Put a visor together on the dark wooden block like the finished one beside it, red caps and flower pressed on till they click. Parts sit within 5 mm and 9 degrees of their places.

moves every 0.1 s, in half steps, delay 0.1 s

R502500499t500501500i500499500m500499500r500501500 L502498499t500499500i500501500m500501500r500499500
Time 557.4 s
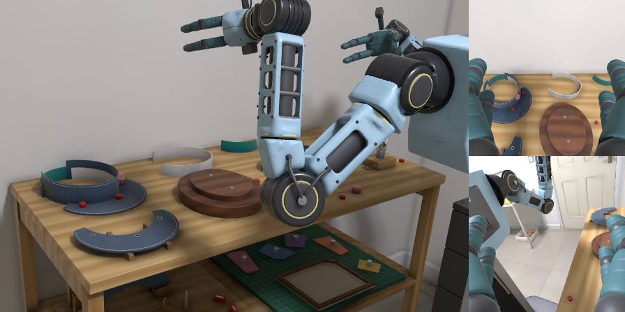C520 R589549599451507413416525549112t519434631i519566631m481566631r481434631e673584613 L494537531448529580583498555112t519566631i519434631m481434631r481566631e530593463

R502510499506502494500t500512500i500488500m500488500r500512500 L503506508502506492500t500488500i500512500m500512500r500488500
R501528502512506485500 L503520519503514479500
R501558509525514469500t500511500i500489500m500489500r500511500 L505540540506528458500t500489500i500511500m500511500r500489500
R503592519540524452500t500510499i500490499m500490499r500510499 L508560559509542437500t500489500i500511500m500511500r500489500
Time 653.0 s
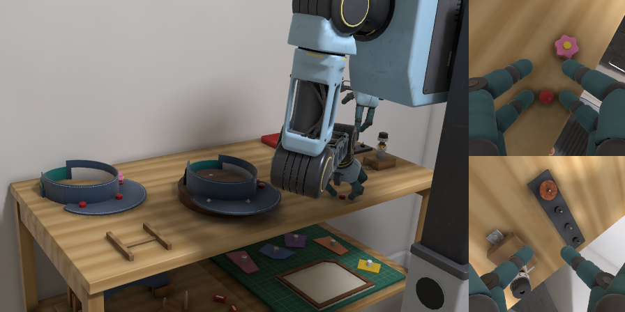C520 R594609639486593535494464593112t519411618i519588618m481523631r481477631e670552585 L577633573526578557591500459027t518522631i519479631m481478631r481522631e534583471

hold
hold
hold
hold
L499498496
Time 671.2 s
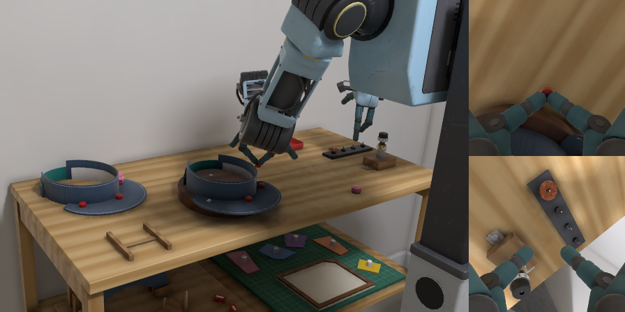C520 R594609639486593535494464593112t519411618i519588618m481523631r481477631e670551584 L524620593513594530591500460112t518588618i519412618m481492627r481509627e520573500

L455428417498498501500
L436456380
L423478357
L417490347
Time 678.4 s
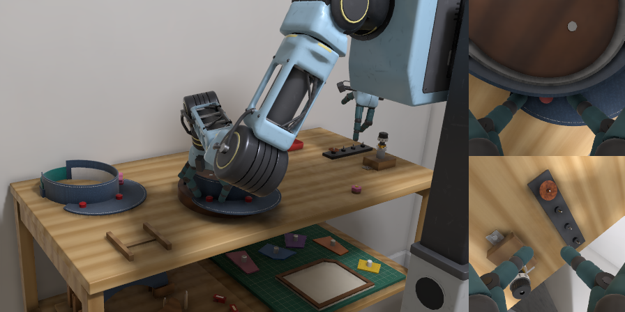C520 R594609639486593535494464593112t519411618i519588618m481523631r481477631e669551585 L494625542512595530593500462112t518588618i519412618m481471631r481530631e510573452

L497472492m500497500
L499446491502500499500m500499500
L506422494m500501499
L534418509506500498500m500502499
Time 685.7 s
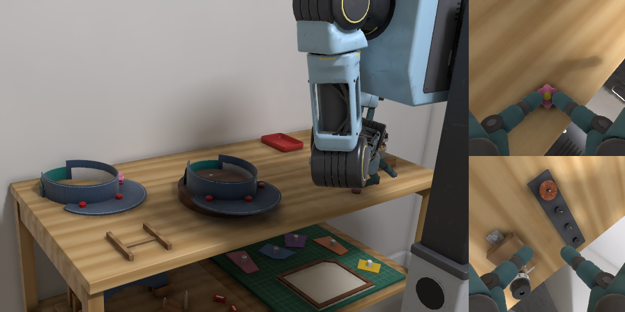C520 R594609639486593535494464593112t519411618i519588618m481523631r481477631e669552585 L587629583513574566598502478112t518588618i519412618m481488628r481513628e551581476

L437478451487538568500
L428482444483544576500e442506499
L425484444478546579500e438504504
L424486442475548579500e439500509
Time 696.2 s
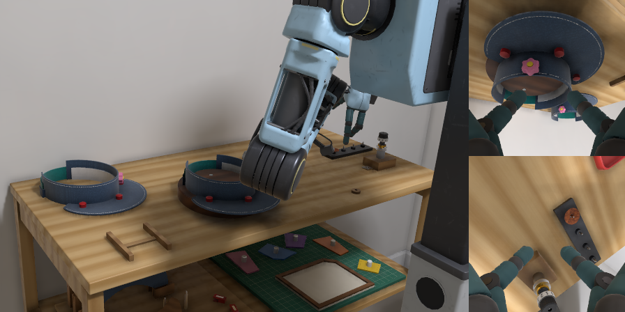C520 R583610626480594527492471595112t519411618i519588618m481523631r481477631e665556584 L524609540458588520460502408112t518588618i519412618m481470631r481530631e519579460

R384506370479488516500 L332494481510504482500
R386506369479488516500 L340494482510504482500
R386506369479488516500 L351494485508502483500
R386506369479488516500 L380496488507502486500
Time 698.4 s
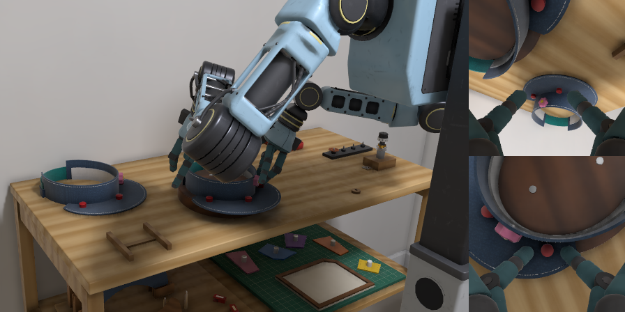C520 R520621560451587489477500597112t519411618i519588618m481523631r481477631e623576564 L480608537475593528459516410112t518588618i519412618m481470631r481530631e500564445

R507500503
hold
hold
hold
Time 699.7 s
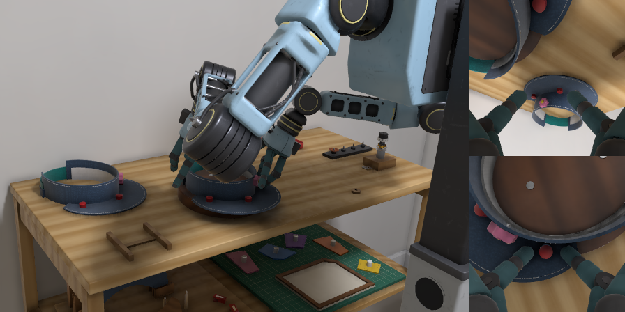C520 R520624561451587489477500597112t519411618i519588618m481523631r481477631e623576564 L480608537475593528459516410112t518588618i519412618m481470631r481530631e500564445

hold
Rm500493500r500507500
Rm500483495r500517495
Rm500483494r500517494
Rm500483493r500517493
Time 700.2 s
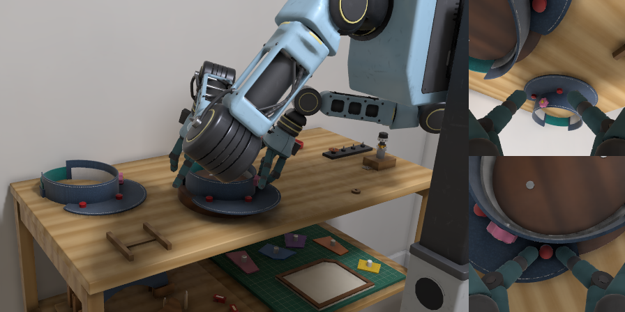C520 R520624561451587489477500597112t519411618i519588618m481514630r481486630e623577564 L480608537475593528459516410112t518588618i519412618m481470631r481530631e500564445

Rm500484492r500516492
R503500501m500485491r500515491
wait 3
R503500498500504500500m500485492
R505498497
R507498496500506500500
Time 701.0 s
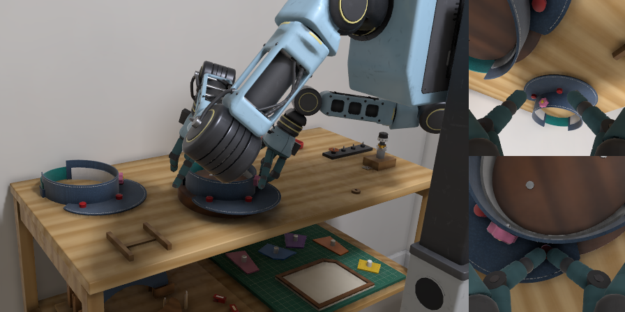C520 R520624561451587489478500597112t519411618i519588618m481508627r481491627e623577564 L480608537475593528459516410112t518588618i519412618m481470631r481530631e500564445

R506498494500506500500
R506498494498506501500
hold
hold
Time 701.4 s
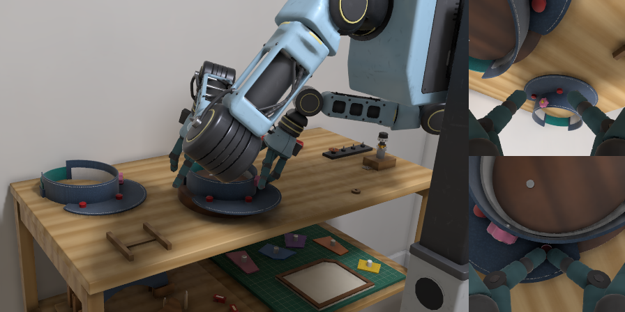C520 R520624560451587491481500598112t519411618i519588618m481508627r481491627e624577563 L480608537475593528459516410112t518588618i519412618m481470631r481530631e500564445

R503498498500502500500
hold
hold
hold
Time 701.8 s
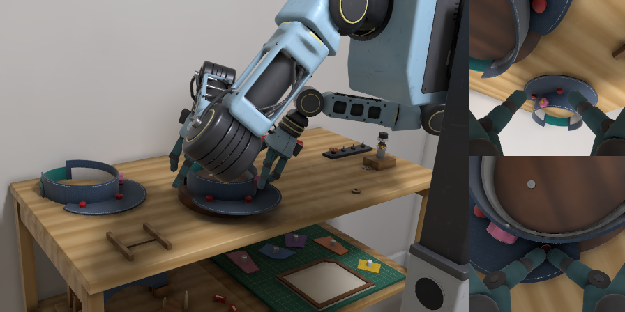C520 R521624560451587491482500598112t519411618i519588618m481508627r481491627e624577562 L480608537475593528459516410112t518588618i519412618m481470631r481530631e500564445

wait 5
Rm500509500r500493498
Rm500507498
hold
Rm500512502r500487502
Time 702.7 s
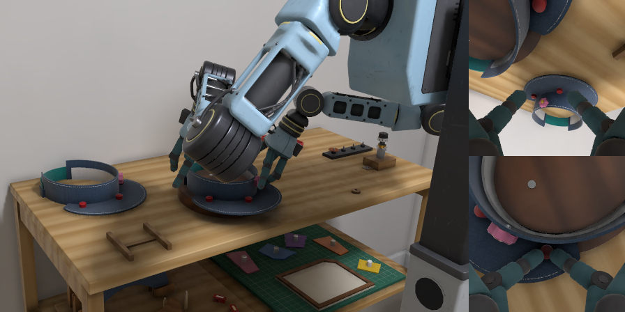C520 R521624560451587491482500598112t519411618i519588618m481512626r481487625e624577562 L480608537475593528459516410112t518588618i519412618m481470631r481530631e500564445

Rm500509504r500492504
Rm500504503r500497503
Rm500501503r500500503
Rm500501502r500500502
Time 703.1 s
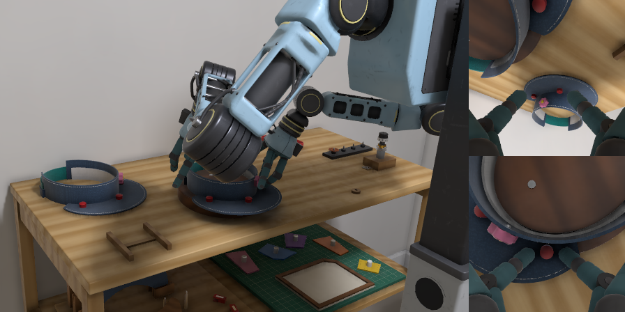C520 R521624560451587491482500598112t519411618i519588618m481520628r481479629e624577562 L480608537475593528459516410112t518588618i519412618m481470631r481530631e500564445

Rm500501502r500499502
hold
Rm500500501
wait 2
R506482498 L495494484
R510462501 L484490472
R514436503 L474486457
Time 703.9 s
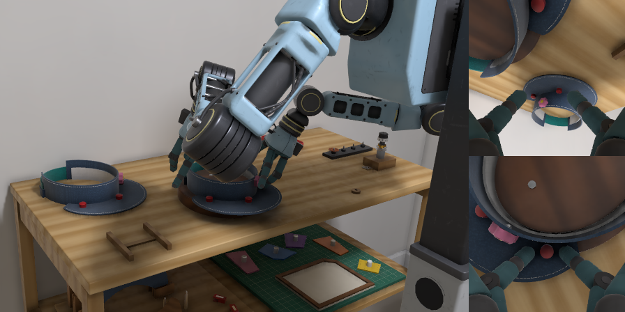C520 R521623560451587491482500598112t519411618i519588618m481521631r481479631e624577562 L480608536475593528459516410112t518588618i519412618m481470631r481530631e500564445

R523420506e511492524 L469482449
R553418523 L466480444
R587426539 L466480444
R608440549 L469482449
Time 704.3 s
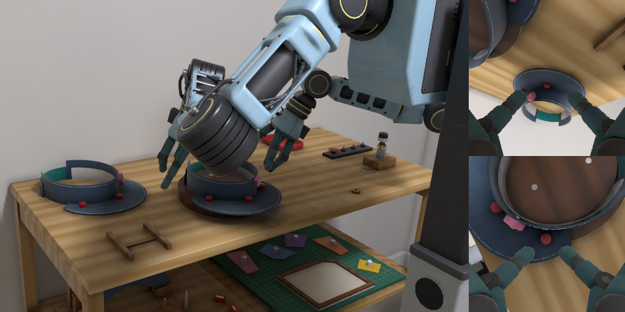C520 R525611561451587491482500598112t519411618i519588618m481521631r481479631e627577565 L474606528475593528459517410112t518588618i519412618m481470631r481530631e498559438

R611450549 L474484457
R594462541 L484488472
R570472531 L492492484
R543484518
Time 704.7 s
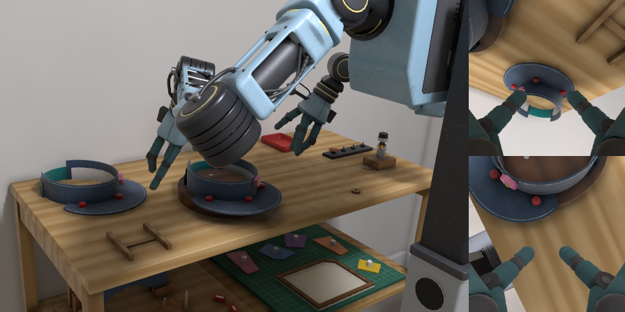C520 R541604569450586491482500598112t519411618i519588618m481521631r481479631e642575570 L470603522475593528459517410112t518588618i519412618m481470631r481530631e498553431

R523492509
R509496503
hold
hold
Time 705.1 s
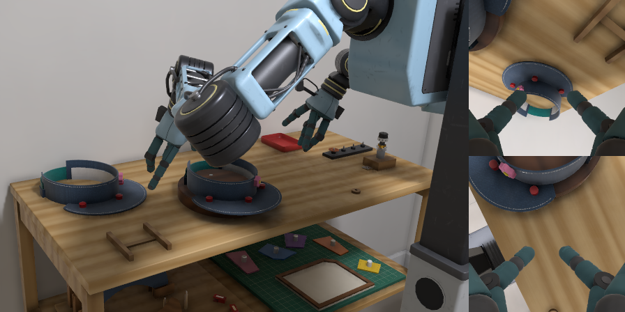C520 R545602570451587491482500598112t519411618i519588618m481521631r481479631e646573571 L470603522475593528459516410112t518588618i519412618m481470631r481530631e498552431

hold
hold
hold
hold
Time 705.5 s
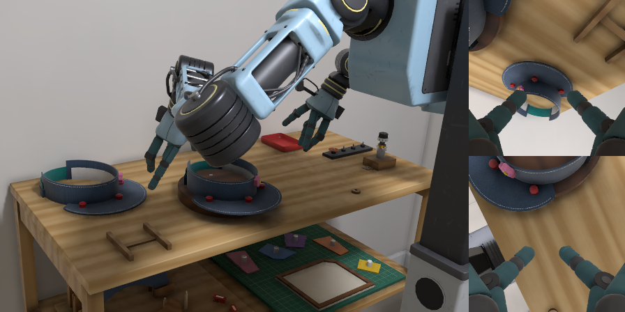C520 R545602570451587491482500598112t519411618i519588618m481521631r481479631e646573571 L470603522475593528459516410112t518588618i519412618m481470631r481530631e498552431

hold
hold
hold
hold
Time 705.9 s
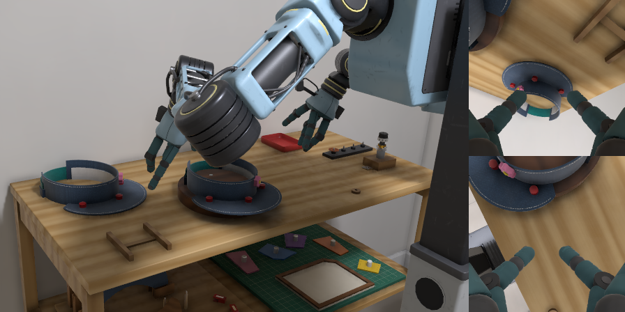C520 R545602570451587491482500598112t519411618i519588618m481521631r481479631e646573571 L470603522475593528459516410112t518588618i519412618m481470631r481530631e498552431

done
